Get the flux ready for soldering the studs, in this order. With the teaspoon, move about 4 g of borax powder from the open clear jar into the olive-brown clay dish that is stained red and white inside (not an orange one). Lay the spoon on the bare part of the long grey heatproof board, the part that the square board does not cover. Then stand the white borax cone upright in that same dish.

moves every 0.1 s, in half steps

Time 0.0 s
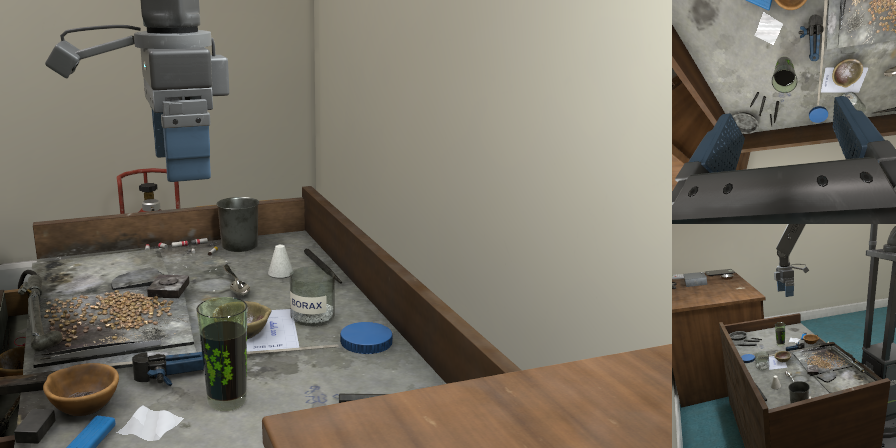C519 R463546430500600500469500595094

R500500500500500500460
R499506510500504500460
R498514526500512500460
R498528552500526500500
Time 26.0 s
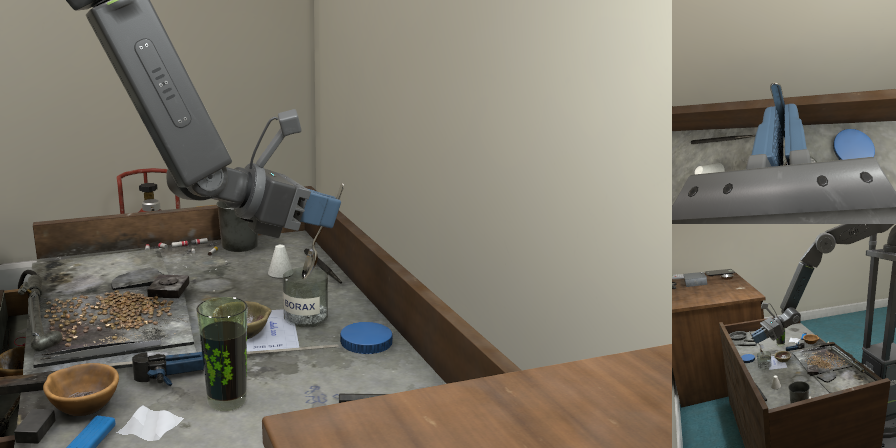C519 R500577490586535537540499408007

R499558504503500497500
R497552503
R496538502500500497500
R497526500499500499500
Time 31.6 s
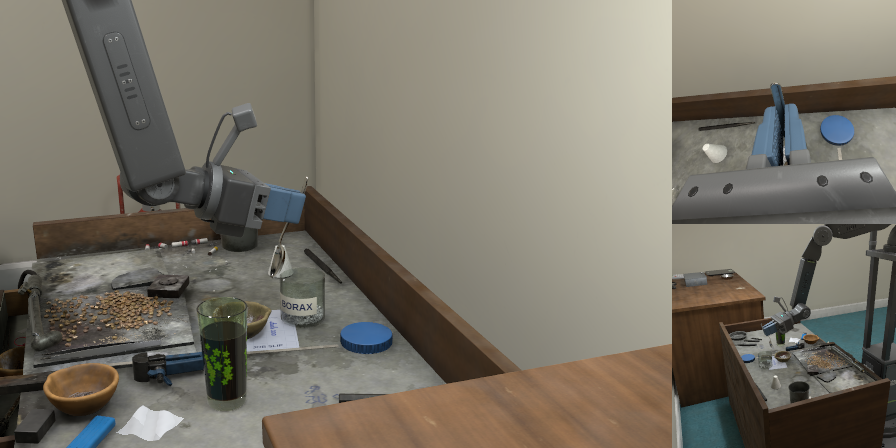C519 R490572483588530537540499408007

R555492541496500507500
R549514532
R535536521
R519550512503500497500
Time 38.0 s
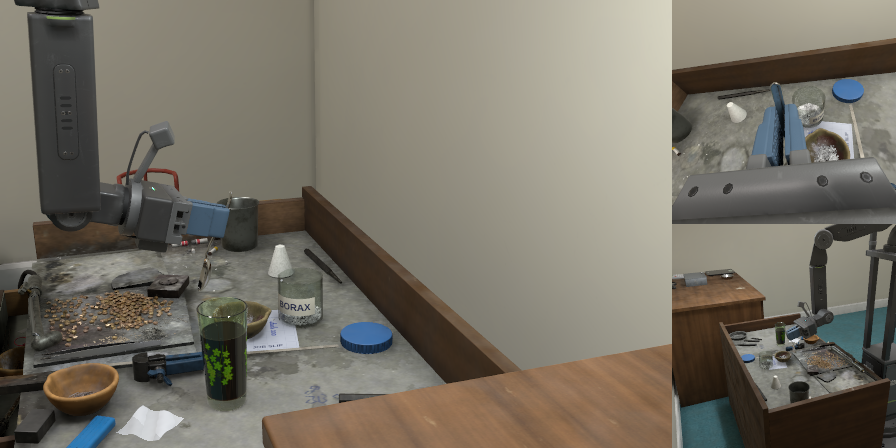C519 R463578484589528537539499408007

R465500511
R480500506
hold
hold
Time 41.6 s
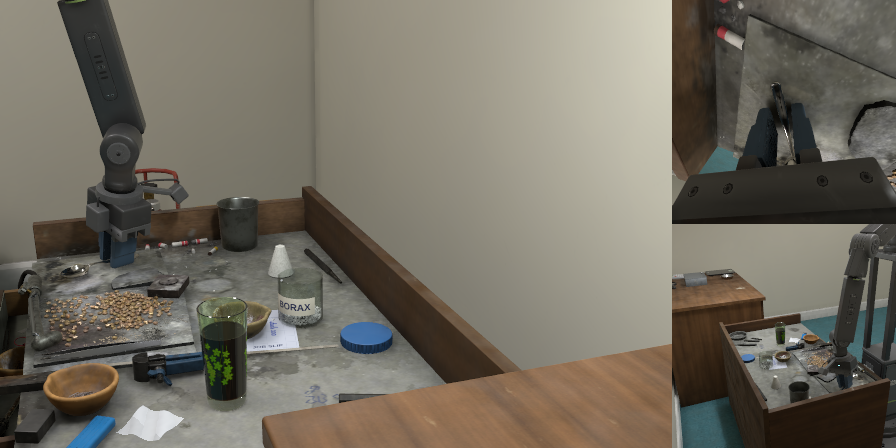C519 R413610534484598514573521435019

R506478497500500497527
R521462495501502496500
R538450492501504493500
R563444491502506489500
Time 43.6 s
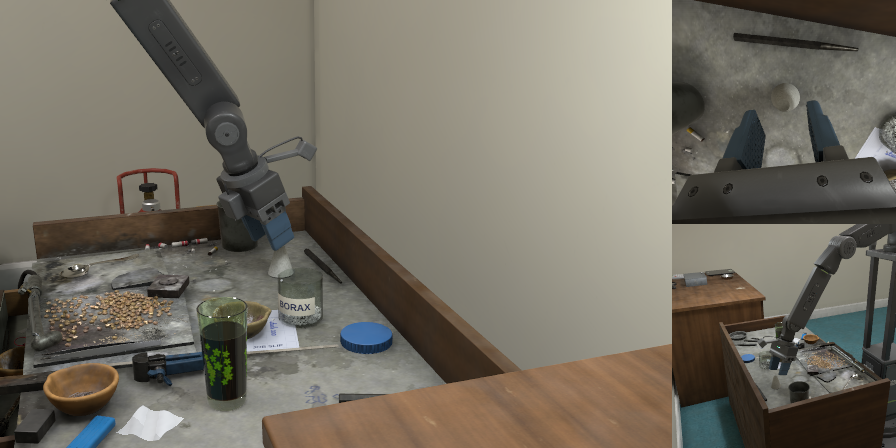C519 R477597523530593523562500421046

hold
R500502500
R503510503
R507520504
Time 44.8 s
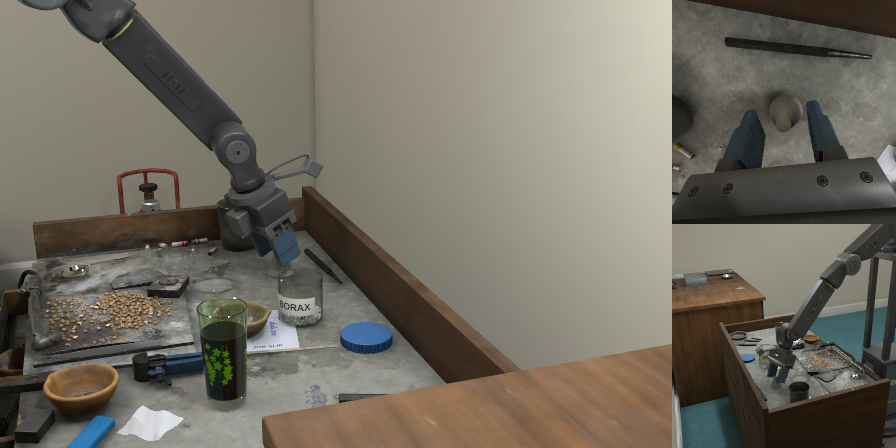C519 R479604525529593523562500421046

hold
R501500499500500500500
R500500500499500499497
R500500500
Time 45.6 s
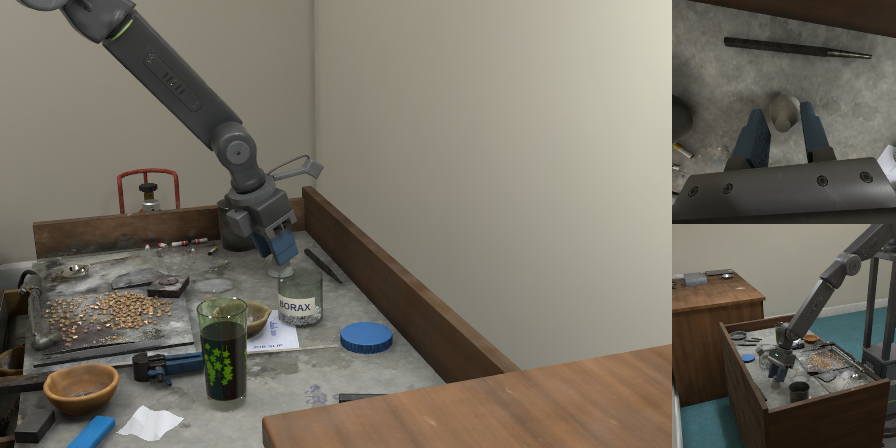C519 R479605525529593523562500421033

R500500500500500500497
hold
R500500500500500500497
hold
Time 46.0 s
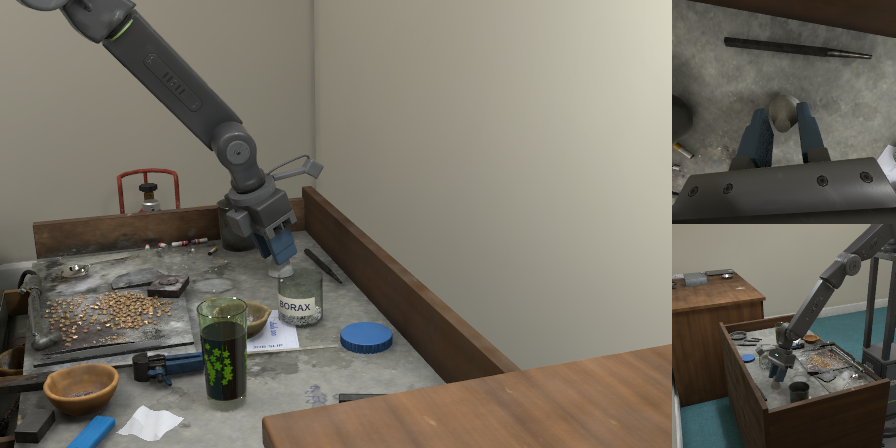C519 R479605525529593523562500421027

R500500500500500500497
hold
R500500500500500500497
hold
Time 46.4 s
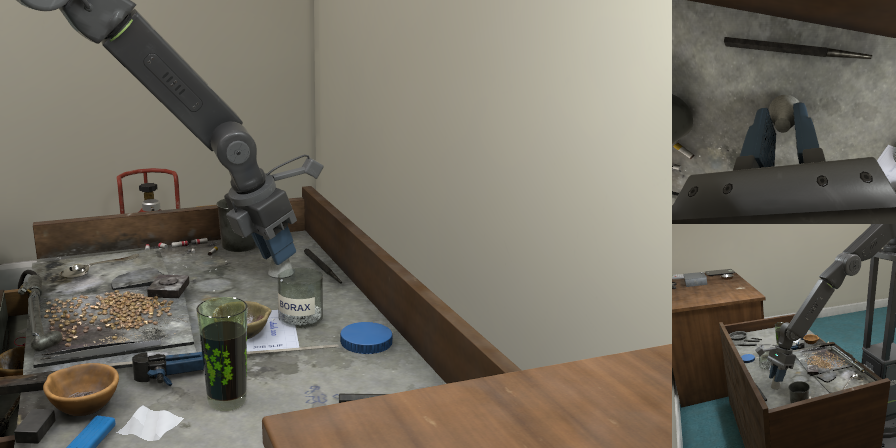C519 R479605525529593523562500421022

R500500500500500500497
hold
hold
R500496500
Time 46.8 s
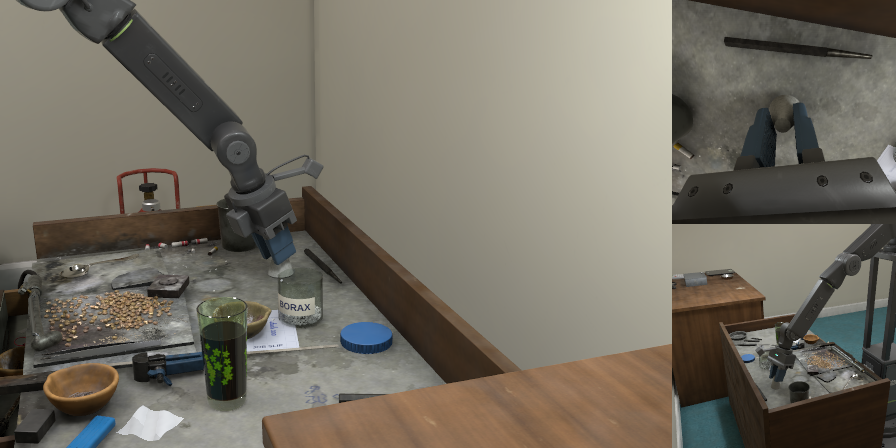C519 R479605525529593523562500421021

R500492500
R501480501
R500468500
R500462500
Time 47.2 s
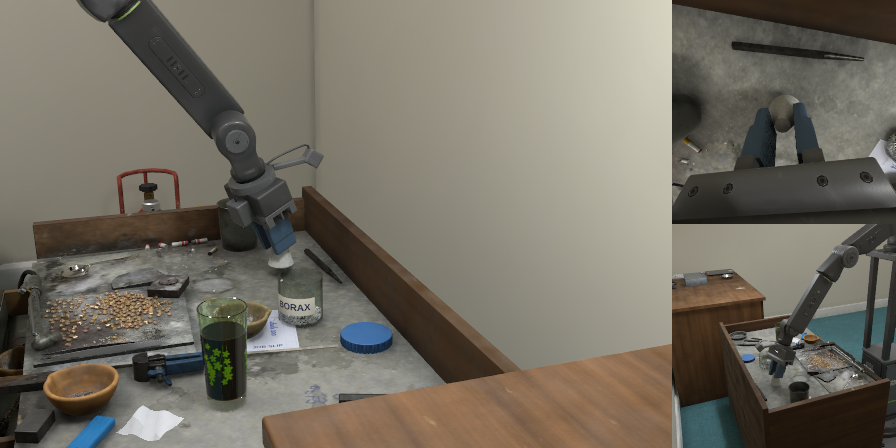C519 R479599525530593523562500421021

R499468499
R500478500
hold
hold
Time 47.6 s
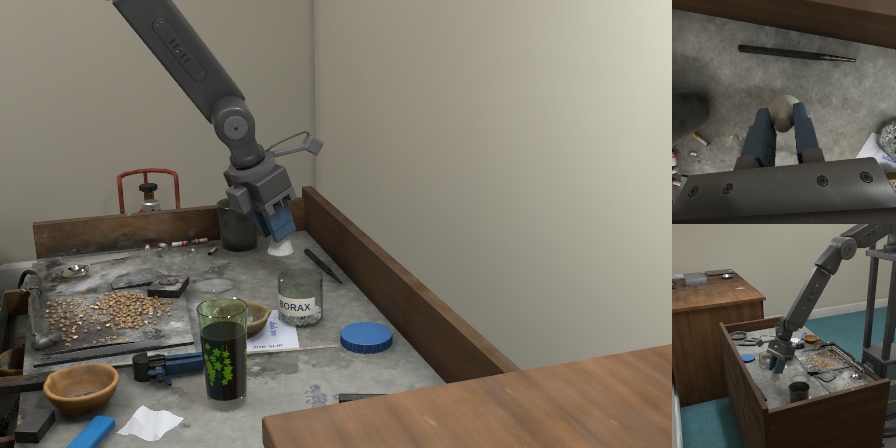C519 R479596525529593523562500421021

R499500499
hold
hold
R498494487
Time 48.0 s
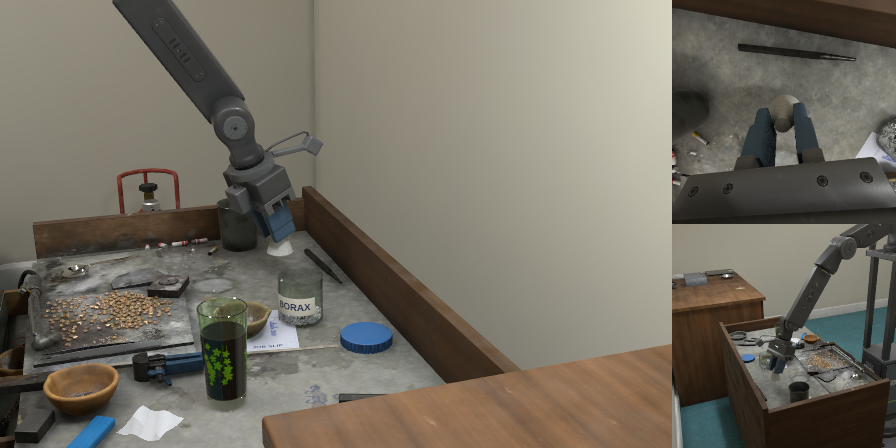C519 R479596525529593523562500422021

R495488470
R491484442
R486486418
R482490402
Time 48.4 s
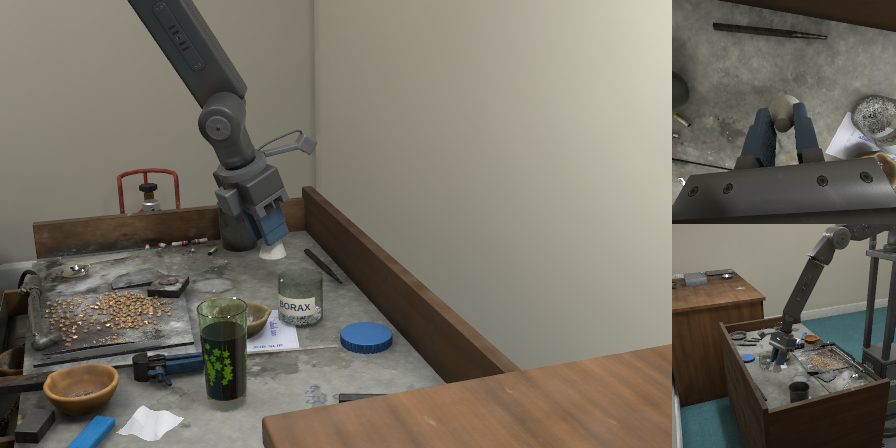C519 R477593511530593523562500421021

R481496395
R479500390
R479502390
R478504397
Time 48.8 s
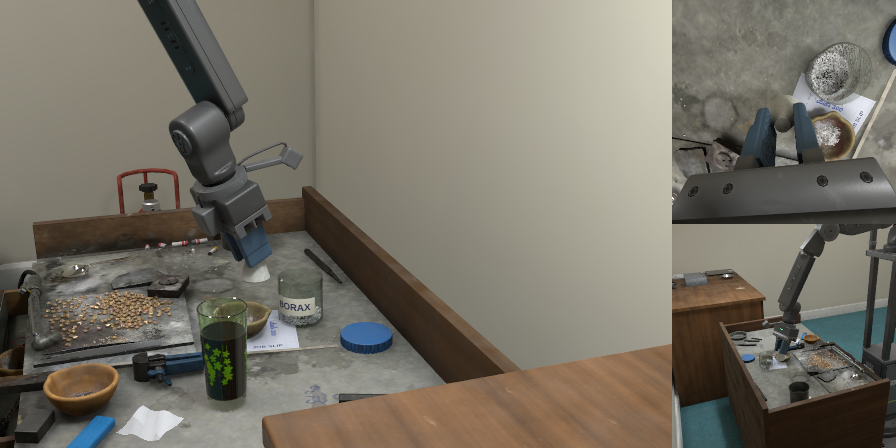C519 R473593491530593523562500421021

R481506409
R485512426
R488520442
R493530466
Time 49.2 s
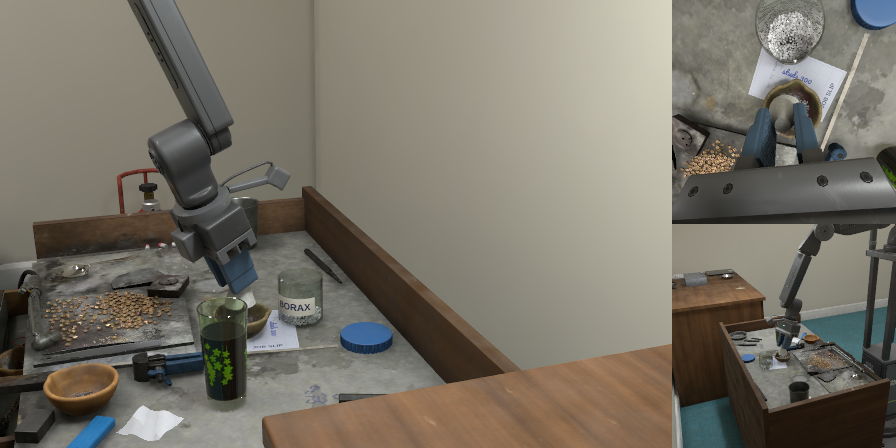C519 R469596474530593523562500421021

R498534485
R498530496
R499522499
R500514500
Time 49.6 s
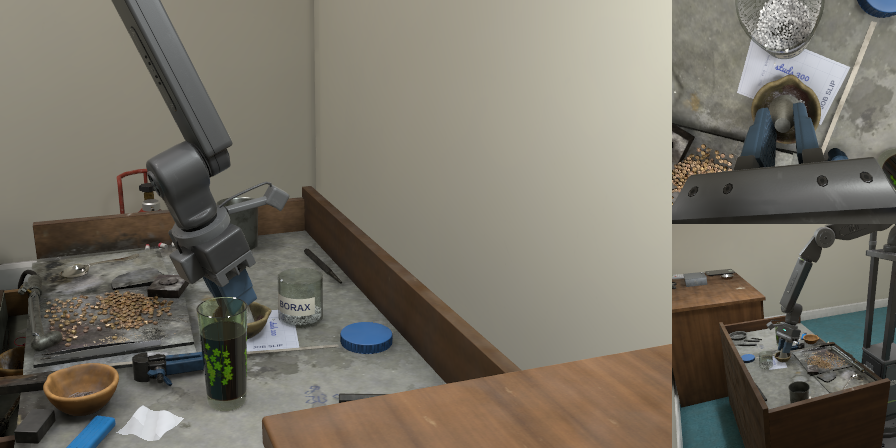C519 R469602473529593523562500422021

R500508500
hold
hold
hold
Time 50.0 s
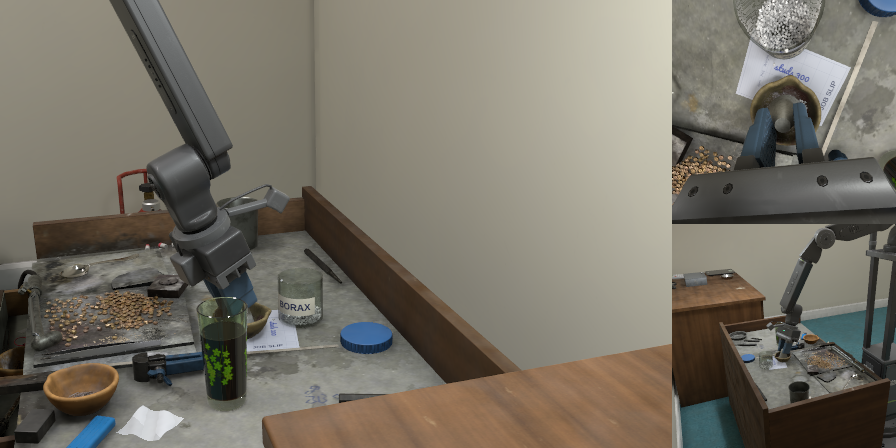C519 R469602473530593523562500422021

R500502500500500500511
hold
hold
hold
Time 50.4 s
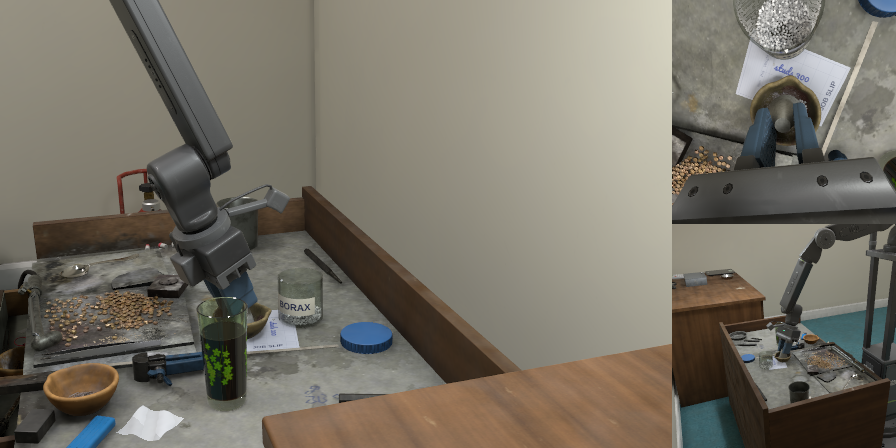C519 R469602473530593523562500422024

hold
hold
hold
R499494499
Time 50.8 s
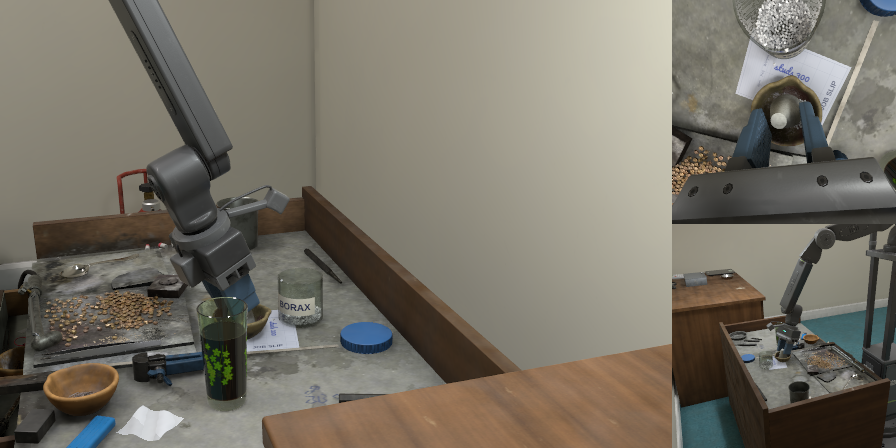C519 R469602473529593523562500422032

R494486497
R493474493
R491464492501500499540
R488448492501500501540
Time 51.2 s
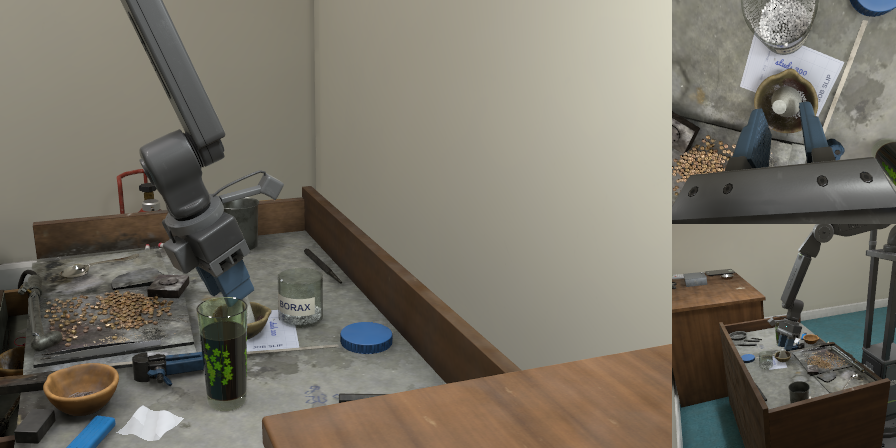C519 R468597472530593523562500421032

R487432493501500501540
R488420495500500500540
R488418495500500500540
R490428496500500500540
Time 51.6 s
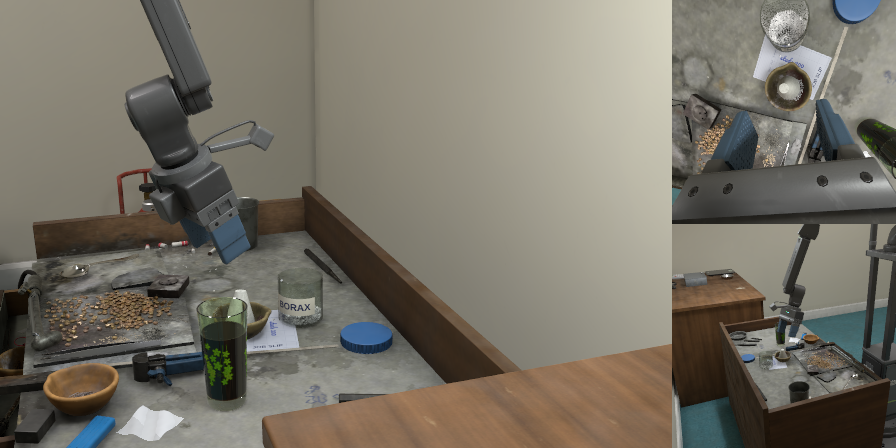C519 R465580470530593523562500421066

R491446497500500500532
R496470499
hold
hold
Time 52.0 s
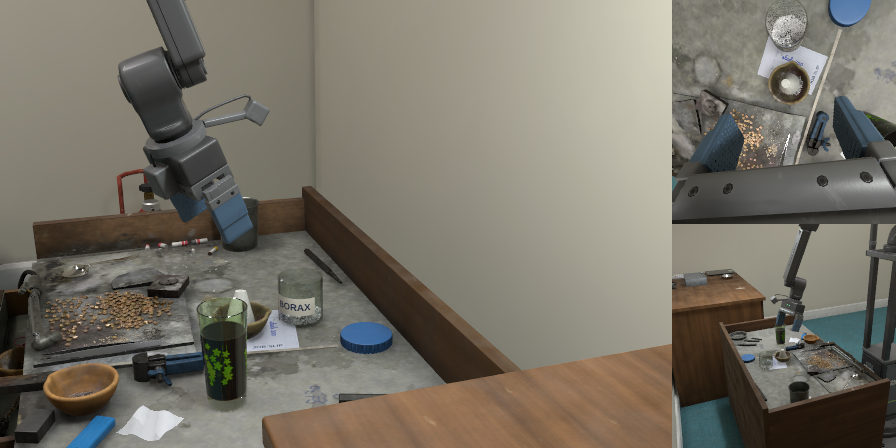C519 R464574470530593523562500421094

R500500500
hold
hold
hold
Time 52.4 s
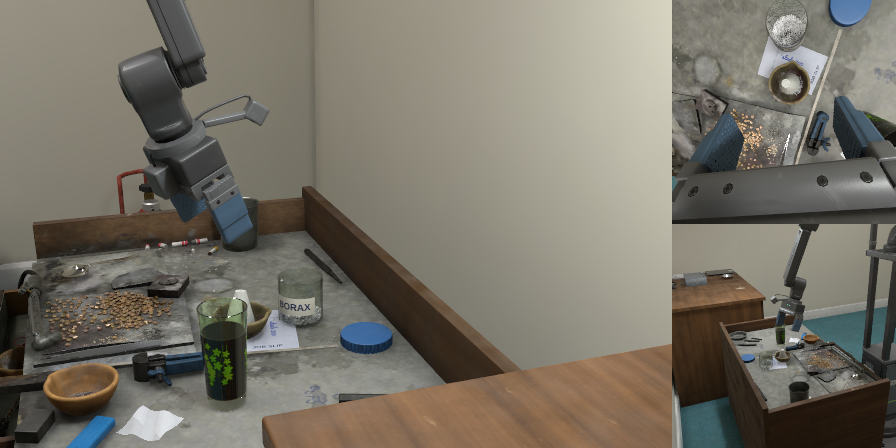C519 R464574470530593523562500421094

hold
hold
hold
hold
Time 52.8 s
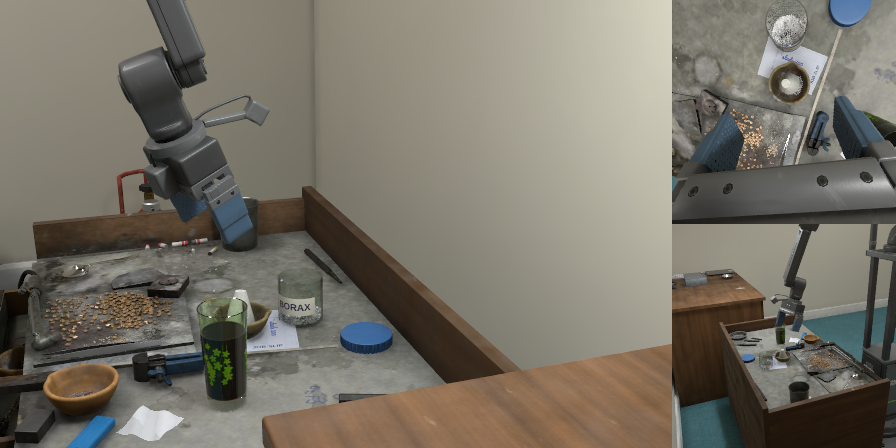C519 R464574470530593523562500421094

hold
hold
hold
hold
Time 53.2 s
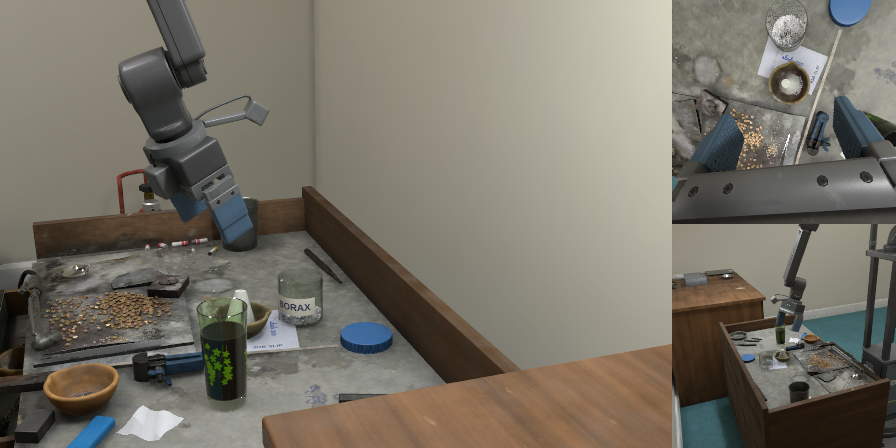C519 R464574470530593523562500421094

hold
hold
hold
hold
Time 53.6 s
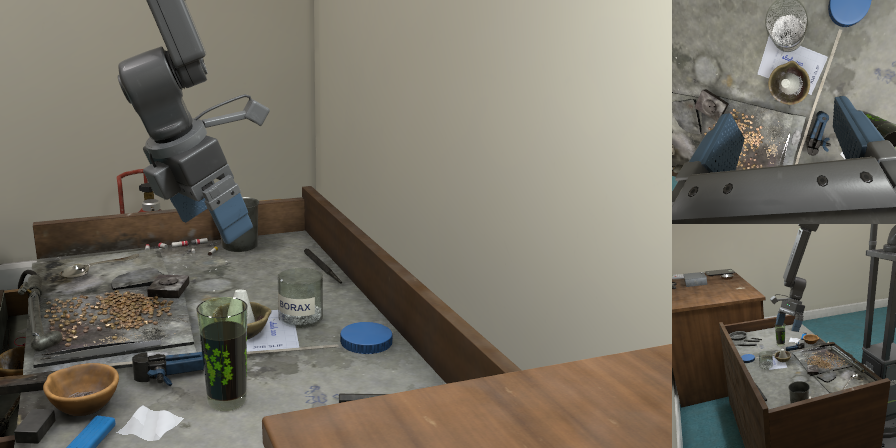C519 R464574470530593523562500421094

hold
hold
hold
hold
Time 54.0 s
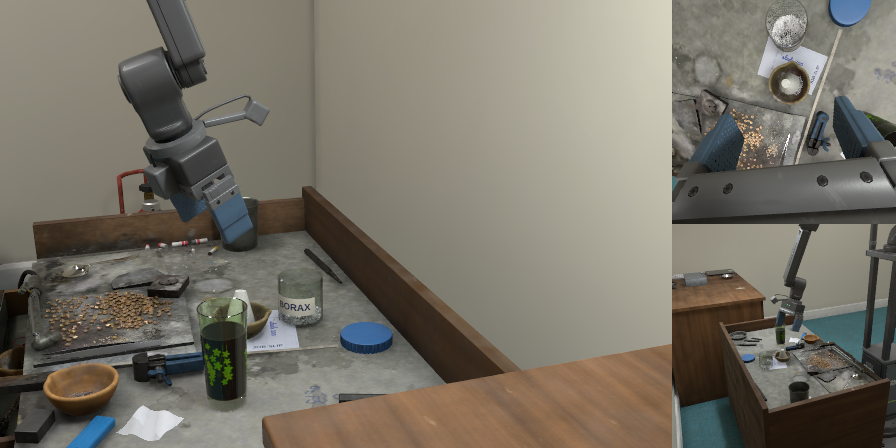C519 R464574470530593523562500421094

hold
hold
hold
hold
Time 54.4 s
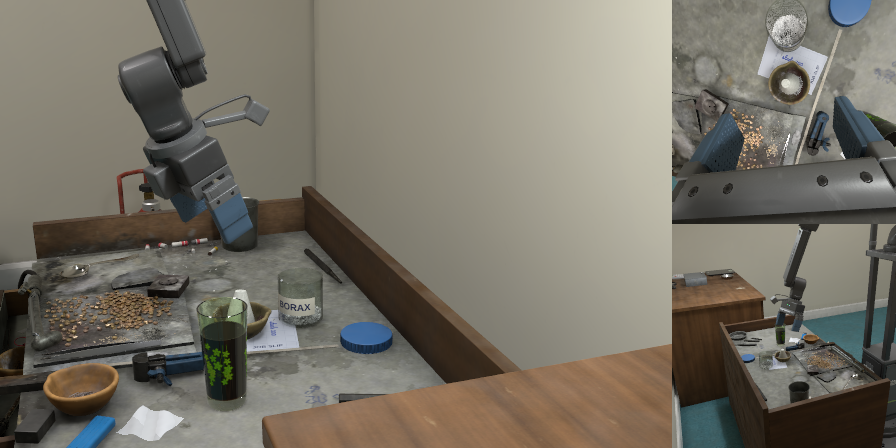C519 R464574470530593523562500421094

done
